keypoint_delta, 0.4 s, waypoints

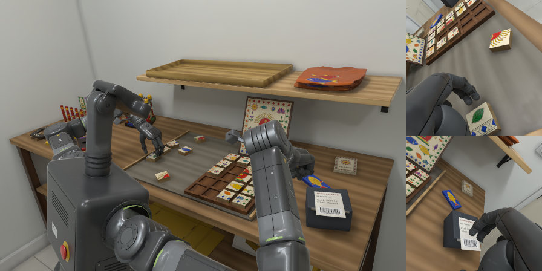R 180 440 666, 12 99 13, 65 -17 74, 54, tips 15 12 124, 24 81 126, 6 82 125, -10 40 66, -22 39 59. L -279 603 1232, -1 100 0, -86 0 50, 54, tips 15 -12 124, 24 -81 125, 7 -81 126, -10 -40 66, -21 -39 59. Base. Camera 1450, -3 40 92, 100 9 0

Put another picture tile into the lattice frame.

R500500500503499504497501497t500500500i500500500m500500500r500500500l501499500 L499518502510501495494500506t500495500i500505500m499505500r500500500l500500500 B500500500
